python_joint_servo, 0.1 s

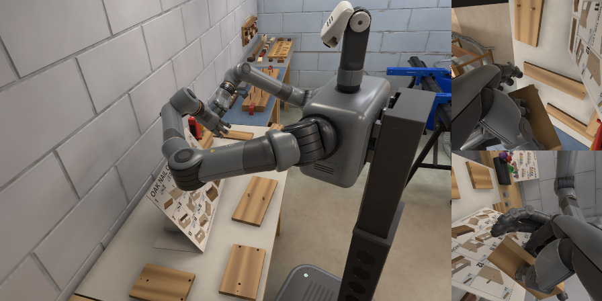R joints 41 33 -21 106 95 -76 -85, 562 9 298, 42 52 -74, -61 77 20, 9, tips 17 30 123, 24 57 124, 6 55 125, -13 55 120. L joints 63 58 -58 90 -64 66 19, 571 21 296, 55 -67 -50, 79 22 58, 96, tips 17 31 110, 31 -124 111, 6 -125 113, -20 -125 109. Torso joints 759. Base. Camera -159 823 892, 52 -64 -57, -81 -58 -8
right.servo_j([0.710, 0.574, -0.368, 1.843, 1.658, -1.331, -1.478])
right.gripper.move(0.009)
right.move_thumb(0.017, 0.030, 0.123)
right.move_index(0.024, 0.057, 0.124)
right.move_middle(0.006, 0.055, 0.125)
right.move_ring(-0.013, 0.055, 0.120)
left.servo_j([1.105, 1.005, -1.008, 1.566, -1.117, 1.153, 0.338])
left.gripper.move(0.096)
left.move_thumb(0.017, 0.031, 0.110)
left.move_index(0.031, -0.124, 0.111)
left.move_middle(0.006, -0.125, 0.113)
left.move_ring(-0.020, -0.125, 0.109)
torso.move(0.759)
base.move(0.000, 0.000, 0.000)

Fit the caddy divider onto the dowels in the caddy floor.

right.servo_j([0.710, 0.574, -0.368, 1.844, 1.658, -1.331, -1.477])
right.gripper.move(0.000)
right.move_thumb(0.025, 0.078, 0.094)
right.move_index(0.022, 0.028, 0.108)
right.move_middle(0.006, 0.036, 0.114)
right.move_ring(-0.012, 0.048, 0.117)
left.servo_j([1.102, 1.012, -1.005, 1.574, -1.116, 1.153, 0.339])
left.move_index(0.031, -0.125, 0.111)
